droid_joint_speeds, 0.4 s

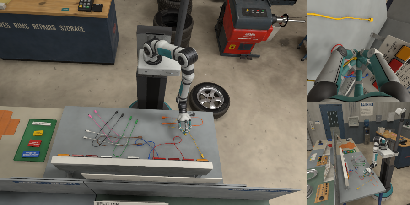R joints -40 57 122 27 -51 36, 527 279 959, 76 18 -62, 63 -46 63, 5, tips 0 -16 145, 6 -6 141, 5 4 141, -5 7 143, -15 2 144. Torso joints 895. Base. Camera 1206 5 2393, -55 1 -84, -3 100 4

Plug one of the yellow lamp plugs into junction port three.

[0.30, -0.02, 0.41, -0.14, -0.41, 0.20, 0.92, 0.000, 0.000, 0.000, 0.000, 0.000, 0.000, 0.000, 0.000, 0.000, 0.000, 0.000, 0.000, 0.001, -0.006, 0.002, 0.000, 0.000, 0.000, 0.000]
